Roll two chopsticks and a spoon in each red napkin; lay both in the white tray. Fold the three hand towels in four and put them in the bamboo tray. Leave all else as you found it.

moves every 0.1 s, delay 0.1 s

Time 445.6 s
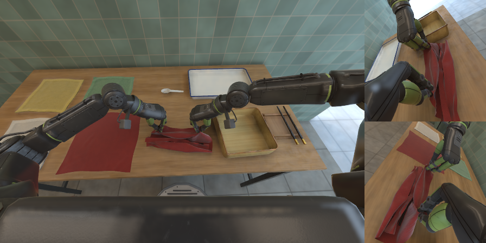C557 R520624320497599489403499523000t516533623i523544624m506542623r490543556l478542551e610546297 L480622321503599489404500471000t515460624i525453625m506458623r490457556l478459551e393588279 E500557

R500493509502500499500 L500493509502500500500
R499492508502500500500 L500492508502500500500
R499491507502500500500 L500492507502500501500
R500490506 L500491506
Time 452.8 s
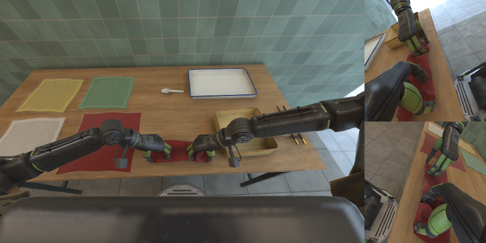C557 R523639292495598480403500523051t515514624i524579625m506579625r490540566l479539559e614557293 L479637294505598480404500472050t515486625i524421625m506421626r490460566l478461559e386590263 E500557

R505499497501500500500m501500500 L496499497
R505500497501500500500 L495499498501500501500
R505500497502500500500 L495499498502500501500
hold
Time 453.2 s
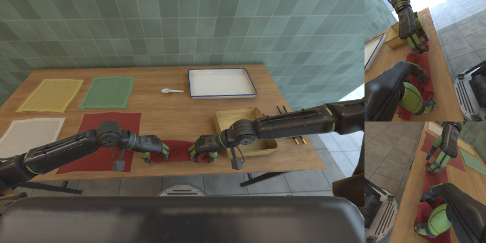C557 R525640292495598482403499523051t515514624i524579625m507579625r490540566l479539559e616557291 L477637293505598483404500472050t515486625i524421625m506421626r490460566l478461559e384588262 E500557

R501499499m499500500
L500499499
hold
hold
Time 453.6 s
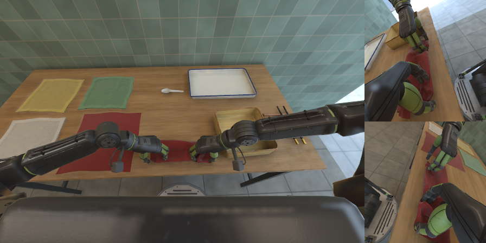C557 R525640292495598483403499523051t515514624i524579625m506579625r490540566l479539559e617557290 L476637293505599483404500472050t515486625i524421625m506421626r490460566l478461559e383588261 E500557

R501492500501501499500 L499492500501499500500
R501485502502503499500 L499485501502497500500
R500482502502504499500 L498482502502496500500
R500484502502505499500 L498484502501495500500
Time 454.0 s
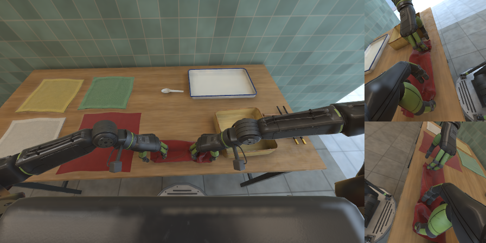C557 R525636293496599485403500526051t515514624i524579625m506579625r490540566l479539559e618556288 L476633294505599485405500469050t515486625i524421625m506421626r490460566l478461559e383586261 E500557

R500487504501506499500 L499488503501494501500
R500491505501507500500 L499492504501493501500
R500494505501509500500 L499495504500492500500
R500496505500510500500 L499497504500490500500
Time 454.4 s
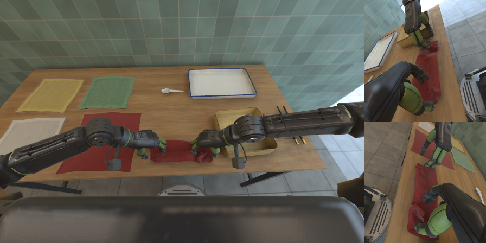C557 R525631295496599487406500535051t515514624i524579625m506579625r490540566l479539559e620555286 L475629296506599487409500460050t515486625i524421625m506421626r490460566l478461559e382585261 E500557

R499496506500512500500 L500497505500488500500
R498496506501513500500e501507498 L500497506500487500500
R498497506501515500500e500508499 L499497507500486500500
R498497507500516500500 L499497507500485500500
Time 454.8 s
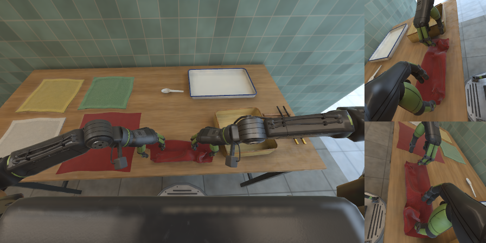C557 R525630298494599488415501552051t515514624i524579625m506579625r490540566l479539559e621558285 L475628299508599488418500443050t515486625i524421625m506421626r490460566l478461559e381585260 E500557

R498497507500517501500 L499497507500484500500
R498497508501517501500 L499498507500483500500
R498497507501517500500 L500498507501482500500
R497497506500518500500 L500498507501482500500
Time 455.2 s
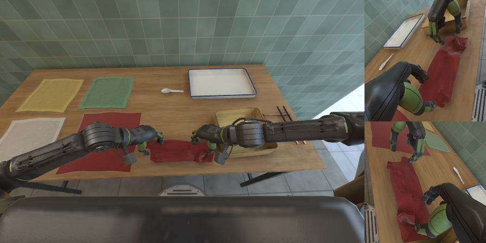C557 R524629302491599490431501572051t515514624i524579625m506579625r490540566l479539559e620563285 L475627302511599491435500424050t515486625i524421625m506421626r490460566l478461559e383588258 E500557

R497498506500518501500 L499499506500483500500
R498498506501517501500 L500499505500484500500
R498498505501516501500 L500499505500485500500
R497499503500515501500e489510508 L500499505500485500500
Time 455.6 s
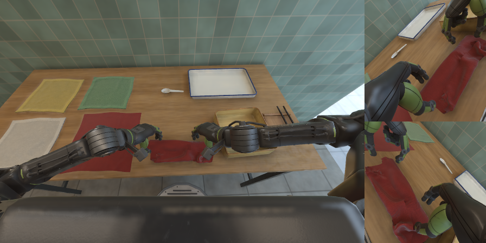C557 R523628305488599493452501588051t515514624i524579625m506579625r490540566l479539559e617569287 L475627305513599494456500410050t515486625i524421625m506421626r490460566l478461559e386594258 E500557

R496500502500514500500 L500500504500486500500e510511503
R496499503501513500500 L500501504500486499500
R496500503500513501500 L500501504500487499500
R497501502500513501500 L501500503500487499500
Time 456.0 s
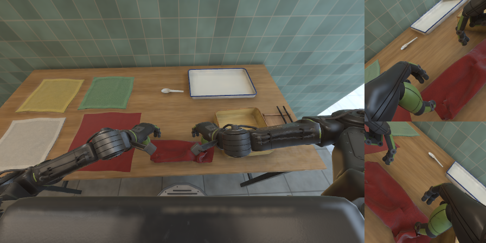C557 R521629307486599495472500596051t515514624i524579625m506579625r490540566l479539559e612574290 L475628308515599497477500403050t515486625i524421625m506421626r490460566l478461559e391599258 E500557

R497500501500512500500 L501500502500488499500
R496500501500512500500 L500500501500489499500
R496501501500511501500e485507508 L500501501500489499500
R496501500500509501500 L501501501500490499500
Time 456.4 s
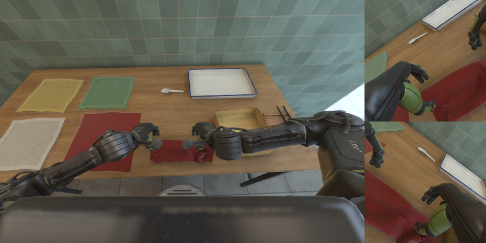C557 R520629308485599498490501600051t515514624i524579625m506579625r490540566l479539559e606579293 L475628309517598500495500400050t515486625i524421625m506421626r490460566l478461559e395604258 E500557

R498500500501506500500 L500500500500494500500
L500499499
R500499499500500500500
hold
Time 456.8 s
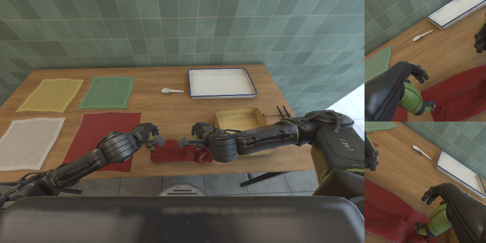C557 R519630308484599499498500600051t515514624i524579625m506579625r490540566l479539559e602581295 L475628310518598501503500400050t515486625i524421625m506421626r490460566l478461559e399607258 E500557

hold
R505502499501500498500t500505500i500496500m500496500 L501502500500500502500
R510506498501500497500t501509499i499496500m500496499r500500499 L503506500500500503500
R512508498501500497500t500503500i500497500m500497500r500500501 L504508500500500504500
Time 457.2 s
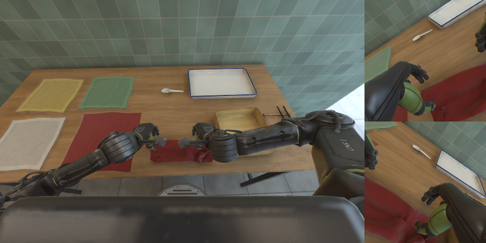C557 R520631308486599500497500600046t515516624i524577625m506577625r490540566l479539559e603581295 L475629310516599501503500400050t515486625i524421625m506421626r490460566l478461559e399608258 E500557

R512508498501500497500t500510499i499495499m500495499r500500499l500501499 L503508500501500504500
R512508498501500497500t500500501i500499500m501500500r500500501l500501500 L503507501501500504500
R510507498501500497500t500497500i500501500 L503507500500501504500
R506503499501500498500t500495501m500502501
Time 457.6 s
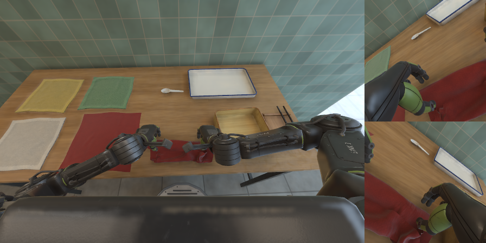C557 R525634308490600501497499600037t515522624i523574625m506574625r490540566l478539559e606581292 L476633311510599501503501400050t515486625i524421625m506421626r490460566l478461559e402610259 E500557

R502500499 L500500500
Rt500499500
hold
L500500499
R500501499 L500502499501499500500
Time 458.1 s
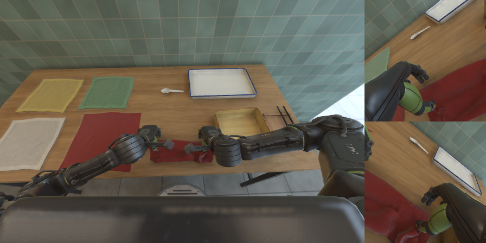C557 R527635308492600501497498600042t515518624i524575625m506576625r490540567l478540559e607581291 L476634311509600501502501400050t515486625i524421625m506421626r490460566l478461559e403610260 E500557

R500504499 L500504499
R499505499 L500504499
R499505499 L500504499e497498500
R500505499 L500504498
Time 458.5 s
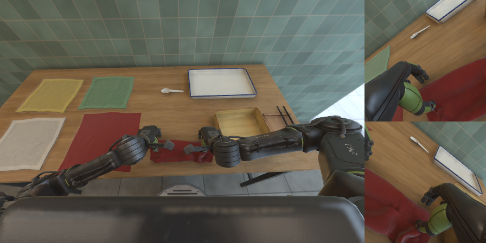C557 R526637308492600501497498600042t515518624i524575625m506576625r490540567l478540559e606582291 L476636311509600502503502400050t515486625i524421625m506421626r490460566l478461559e403610259 E500557

R500505500 L499504499
R500504500 L499505499
R500504499 L500505499
R500503499 L500503498
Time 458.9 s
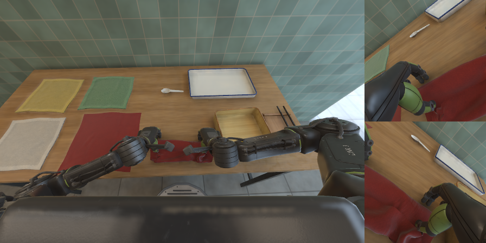C557 R526639308492600501497498600042t515518624i524575625m506576625r490540567l478540559e606583290 L476638311509600502503502400050t515486625i524421625m506421626r490460566l478461559e402610258 E500557

R500501499
L500499499501500500500
hold
Rt500501500m500498500 Lt500499500i500501501m500502500
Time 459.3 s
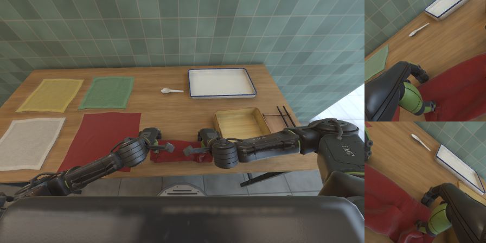C557 R526640308492600501497498600042t515518624i524575625m506576625r490540567l478540559e606584290 L476639311509600502503502400050t515486625i524421625m506421626r490460566l478461559e402610258 E500557

R500500499t500505500i500496500m500495500 Lt500495500i500505501m500506500
Rm500495500 L500500500i500505500
R500500499t500504500i500496500m500495500 L500500499t500495500i500506500m500506500
R500500498t500504500i500496500m500495500 L500500498t500495500i500507500m500506500
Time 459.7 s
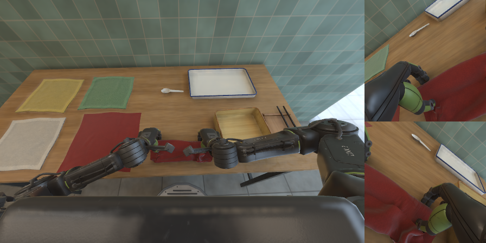C557 R526641308492600501497498600034t515522624i524572625m506571625r490540567l478540559e606584290 L476639311509600503503502400041t515482625i524425626m506427626r490460566l478461559e402610257 E500557

R500500497i500496500m500495500 L500499497t500495500i500506500m500506500
R500500497t500504500i500496500m500495500 L500499497t500495500i500507500m500506500
Rt500504500i500496500m500494500 L500500497t500495500i500507500m500506500
R500500498t500504500i500496500m500494500 Lt500495500i500507500m500506500
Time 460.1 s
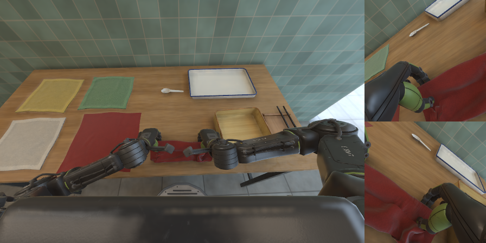C557 R526641307492600501497498600026t515525624i524567625m506565626r490540567l478540559e606584290 L476639310509600503503502400029t515477625i524432626m506433626r490460566l478461559e402610257 E500557

R500500498t500504500i500496500m500494499 L501500497t500494500i500507500m500506500
R500500498t500505500i500496500m500494499 Lt500494499i500507499m500506499
R500500498t500505500i500496500m500494500 L500500497t500494499i500507499m500506499
R500500498t500505500i500496500m500495500 L500500497t500495500i500506500m500506500
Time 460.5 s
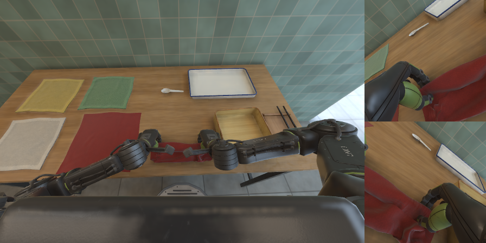C557 R526641307492600501497498600016t515529625i524562625m506558625r490540567l478540559e606584290 L476639309509600503503502400014t515470625i524441626m506441626r490460566l478461559e402610257 E500557

R500500497t500506500i500496501m500494500 L500500498i500505500m500505500
Rt500507499i500496500m500493499 L500501498t500495500i499506500m500506500
Rt500508499i500494500m500495499 L500501497t500493499i499508498m500507499
R501501497t500503499i500494500m500497498 Lt500497499m500507499
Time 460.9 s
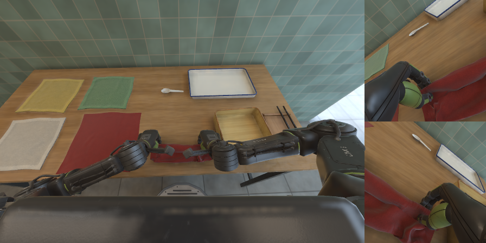C557 R526640306492600502497498600010t515532625i524558626m507556627r490540567l478540559e606585289 L476640309509600503503503400008t515468625i525446627m506445627r490460566l478461559e402610256 E500557

Ri500494500 L500501497t500494498i499504498m500504498
R500500498i499491498 Lt501488497i498506498m500505497r500500499l501500500
Rt500507498i499494498m499496498r500500499 Lt501483496i497507498m499506496r500500497l501500498
Rt500512497i498493497m499494498r500500498l501500499 Li497508497m499507496
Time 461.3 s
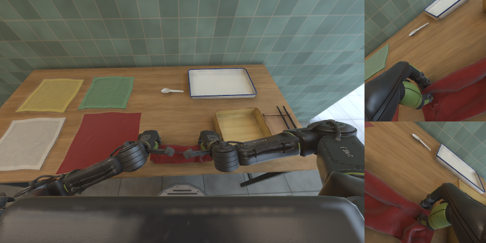C557 R526641306492600501497498600009t515531625i525555627m507555626r490540567l478540559e606585289 L476640308509600503503503400008t515470625i525447626m507447626r490460566l478460559e402611256 E500557

Rt501516496i497492497m499493497r500500497l501500497 Lr500500497l501500497
Rr500500497 Lt502483496r500500497
Rr500500497l500500497 Lr500500497l500500498
Rr500500497 Lr500500497l500500498
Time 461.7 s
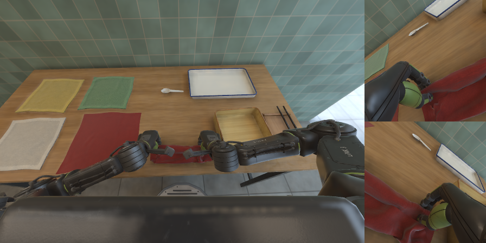C557 R526640305492600501497498600008t515531625i524555627m506554626r490540564l479540557e606585289 L476639308509600503503502400007t514469626i524447626m506447626r490460562l479460556e402611256 E500557

Rr500500497l500500498 Lr500500497l500500498
Rt501521494i498489496m500491496r500500497l500501498 Lt502478493i497511496m499509496l500499498
Rt502528490i497485494m499488494r500501497l501501498 Lt503471489i496515494m499512493r500499498l500499498
Ri496485494m499487493l500501498 Lm499513494
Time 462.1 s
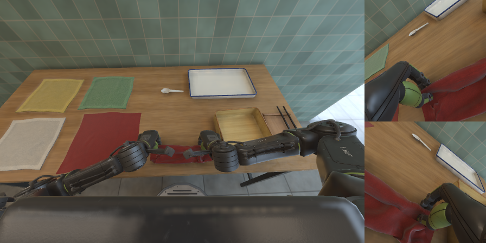C557 R526640305492600501497498600008t516531625i524555627m506554626r490540560l479540554e606585289 L476639308509600503503502400007t514469626i524447626m506447626r490460559l479460553e402611256 E500557

Rt502529489r500501498l500501498 Lr500499499l500499499
R500499499 L500500500m500512494r499499499l500499499
R500497500i496485494r500501499 L500498500
R500495501l500500499 L500495501r500499499
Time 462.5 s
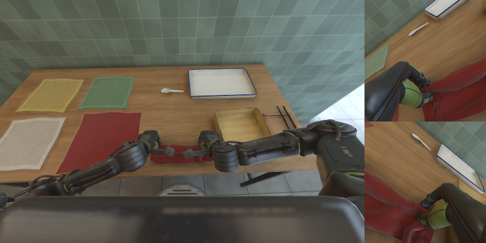C557 R526640305492600501497499600007t516532625i524553626m508554626r490541557l478542552e606585289 L476639308509600503503502400006t515468626i525447626m504448626r490459557l478459552e402611256 E500557

R500492502r499501499 L500492502t502477492i496512495m500510495r500499499l500500499
R500491503r499501499 L500491503t501482495i496510497m500506497
R500490504 L500490503t501482494i496511496r500499499
R500489504r500501499 L500489504t501481494m499507496r500499499
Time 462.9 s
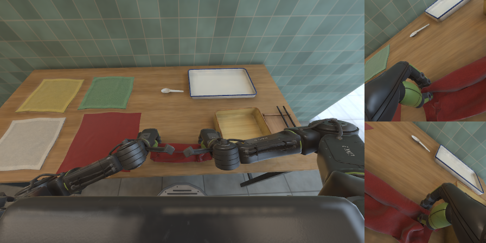C557 R526637307492600501497498600007t516532625i524553626m508554626r490542556l478542551e606583290 L476637309509600503503502400005t515467625i525446627m507449626r490458556l478458551e402610258 E500557

R500488503 L500488504i497512496
R500489502 L500490503t501480494m499508496
R500494501 L500494501
Rt502525491i497488495m498488494 Lt502477492i495513495m498509495
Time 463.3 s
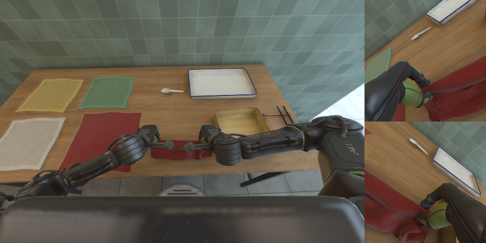C557 R526633308492600501497498600007t516532625i524553626m508554626r490543556l478542551e607581291 L476633311509600503503502400004t515467625i526447626m507449625r490457556l478458551e403610260 E500557

Rt502526491i497487495 Lt502474491i495514495m498510495
Rt502527490m497487494 Lt502472489i495515494m498511494
Rt502528489i496486494
Rt502529489m497487493 Lt503470489i494515494m498511494
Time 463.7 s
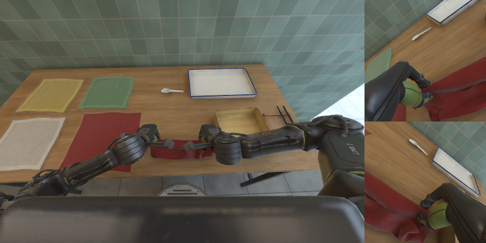C557 R526633308492600502497498600007t516532625i525553626m508554626r490543556l478542551e607581291 L476632311509600503503502400003t515467626i526448626m507451625r490457556l478458551e403610260 E500557

hold
R500494503502500501500 L500494503502500500500
R500488510504500501500m499487493 L499488509504500500500
R500484515506500500500e500490505 L499484514506500501500
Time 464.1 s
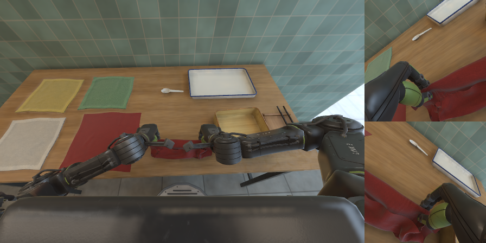C557 R526632309491600503497497600004t515533625i523552626m506552625r490543556l478542551e607581291 L476631312509600504503503400001t514466625i523449626m505452625r490457556l478458551e404610261 E500557

R500482517507500500500e500489506 L499482516506501501500i497514494
R500482518507500500500e500490505 L499481518507501500500
R500482520507500500500e500491504 L499482519507500500500
R499482521508500500500e500491504 L499483520507500500500
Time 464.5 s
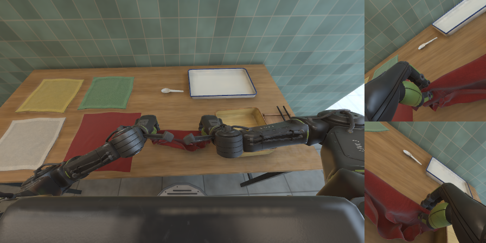C557 R526624318491599513497486599002t515535625i523551626m504552625r490543556l478542551e607576293 L476623320509599514503514401000t516466626i526450626m505453624r490457556l478458551e404608266 E500557

R499483522508500501500 L499484521507500501500
R499484523507500501500 L499485522507500501500
R499486523506500500500 L499485522507500500500
R499487523507500500500 L499487522507501500500
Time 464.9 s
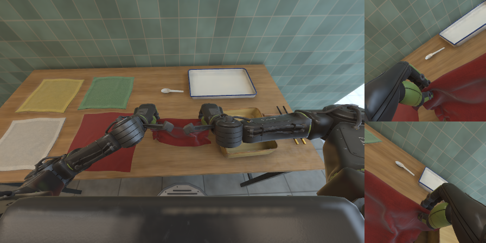C557 R526619328490597523497477597002t515535625i523551626m504552625r490543556l478542551e607573294 L476617329508597523503522403000t516466626i526450626m505453624r490457556l478458551e405607270 E500557

R499487522507500500500 L499489521506501500500e499494510
R499489521505500501500e499493504 L499490520506500500500e500494510
R499491519504500501500e499493503 L499491518505500500500
R500493513504500500500 L500494512503500500500
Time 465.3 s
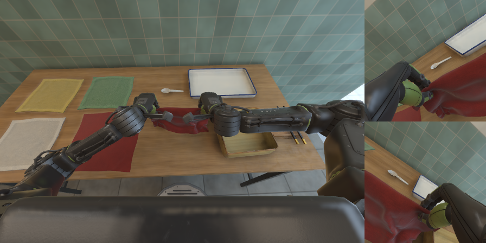C557 R525613338490595531497469595002t515535625i523551626m504552625r490543556l478542551e607570296 L475612340508595532503531405000t516466626i526450626m505453624r490457556l478458551e405605274 E500557

L500497504
hold
hold
hold
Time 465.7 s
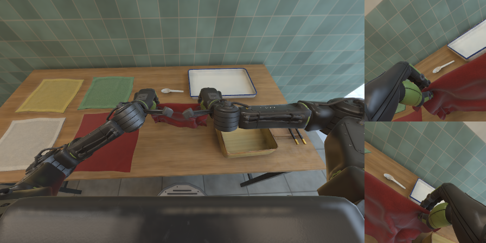C557 R525612342490593534497465594002t515535625i523551626m504552625r490543556l478542551e607570296 L475611343508594534503534406000t516466626i526450626m505453624r490457556l478458551e406604275 E500557

hold
hold
R498499511498501500500 L498500511499501501500
R497499522497501500500 L497500522498501501500
R496499526497500500500 L496500526497500500500
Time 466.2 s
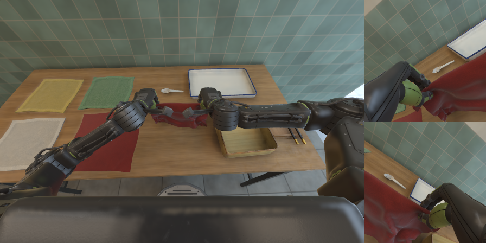C557 R525612345490594533498467594002t515535625i523551626m504552625r490543556l478542551e605569298 L475611347508594533502533406000t516466626i526450626m505453624r490457556l478458551e406603278 E500557

R496500524496500500500e492493508 L496501524497500500500
R496500521495500500500e490492509 L496501520496500500500
R496500517495500500500 L496501517495500500500
R497502513494500500500 L497502513495501501500
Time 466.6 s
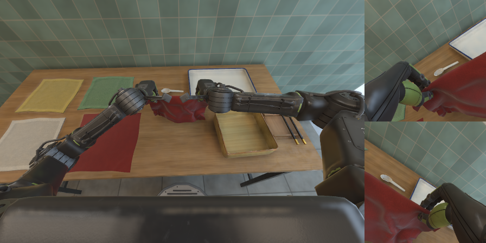C557 R523613354490596527498473596002t515535625i523551626m504552625r490543556l478542551e603567300 L473612355508596528503528404000t516466626i526450626m505453624r490457556l478458551e408601281 E500557

R497503511494500499500 L497503510494501500500
R497505506493500499500 L497505506493500500500
R497507500492501500500 L497507500492500500500
R498512494491501500500 L497512493491500500500
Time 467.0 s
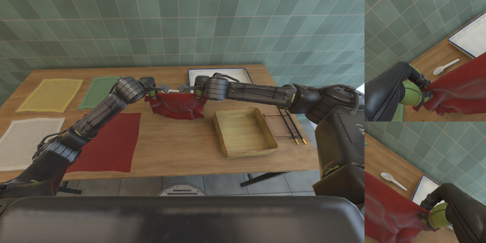C557 R522616359491598516498484599002t515535625i523551626m504552625r490543556l478542551e599566303 L472614360508598517502516401000t516466626i526450626m505453624r490457556l478458551e410599285 E500557

R498517488490500500500 L498516489491500500500
R499516485490500500500 L499516486490500500500
R500512485491500500500e499499501 L500512484490500500500
R501509483491500499500 L500509482491500500500
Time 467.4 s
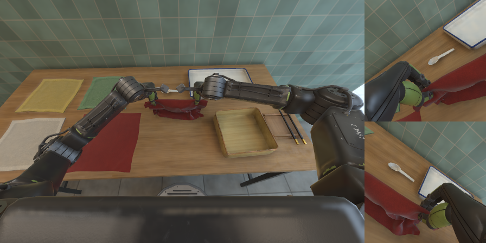C557 R521622355491600503498497600002t515535625i523551626m504552625r490543556l478542551e598568303 L471620356508600504502504400000t516466626i526450626m505453624r490457556l478458551e410600284 E500557

R501507481492500499500 L501507480492500500500
R501506479492500500500 L501506479493500500500
R502506478492500500500 L501506478492501500500
R501506479493500499500 L501506479492501500500
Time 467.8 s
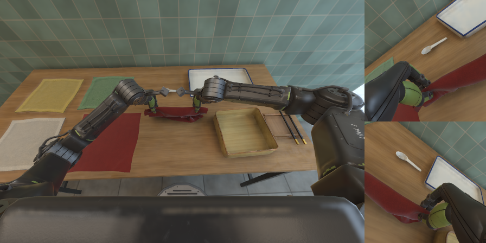C557 R521626345491599488498511599002t515535625i523551625m504552625r490543556l478542551e599568302 L471625346508599490503490401000t516466626i526450626m505453624r490457556l478458551e409601282 E500557

R501507481493500499500 L501506481493500499500
R501507482493500500500 L500506482493500499500e497500496
R501506482493500500500 L500506482493500500500e497500497
R501506483494500500500 L501506483494500500500
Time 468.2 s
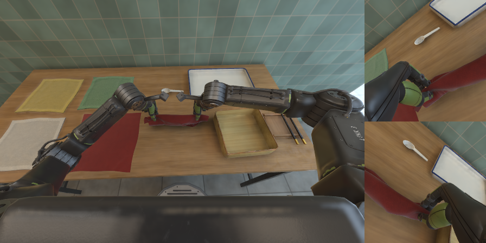C557 R521629337492597479498521598002t515535625i523551625m504552625r490543556l478542551e599569302 L472627338509598480502480402000t516466626i526450626m505453624r490457556l478458551e409602280 E500557

R501507485495500500500 L501507484495501500500
R501506486495500500500 L500506485495501500500m500509495
R501505487495500499500 L500505487495500500500
R501503492 L500502492
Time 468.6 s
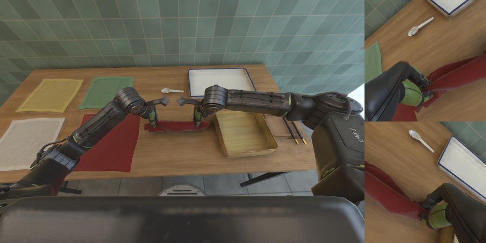C557 R522632330492595471498529596002t515535625i523551625m504552625r490543556l478542551e600571301 L472631331509596472502472404000t517465626i526451625m505453624r490457556l478458551e408603278 E500557

hold
R500499499 L500499499
hold
hold
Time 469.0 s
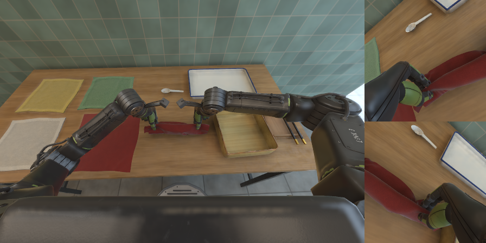C557 R522633328492595469498531595002t515535625i523551625m504552626r490543556l478542551e600571301 L472632329509595470502469405000t517465626i526451625m505453624r490457556l478458551e408604278 E500557

hold
R500499499 L500499499
R500501497 L500501497
R500503496 L500503495
R501503495 L501503495
R501503495 L501503495500500499500
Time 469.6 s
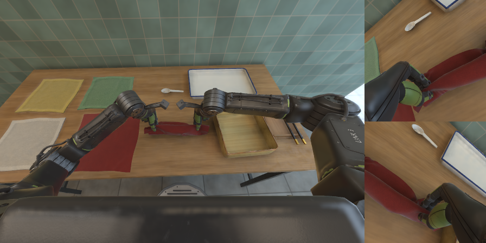C557 R522634328492595469498531595002t515535625i523551625m504552626r490543556l478542551e600572300 L472633328509595470502469405000t517465626i526451625m505453624r490457556l478458551e407604277 E500557

R501503496e501499500 L501503495
R500503496 L500503496
R500503496 L500503496500500500500
R500504496 L500504496
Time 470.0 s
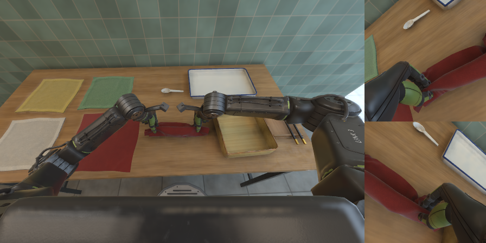C557 R522636326492595469498531595002t515535625i523551625m504552625r490543556l478542551e600572300 L472634327510595470502469405000t517465626i526451625m505453624r490457556l478458551e407605276 E500557

R500504496500500501500 L500504496
R500504496501500501500 L500504496501500500500
R501504496502500500500 L501503496502500500500
R500504496502500500500 L501503496503500500500
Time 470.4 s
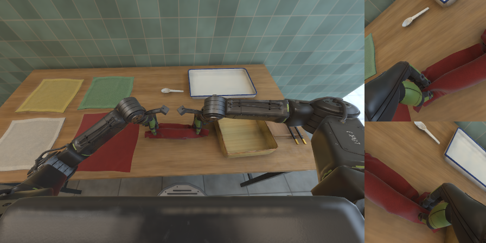C557 R522638324492595470497530595002t515535625i523551625m504552625r490543556l478542551e601574299 L472637326510595471502470405000t517465626i526451625m505453624r490457556l478458551e406606273 E500557

R500503497502501500500 L500503496
R500502498 L500502497
hold
R500499499 L500499500
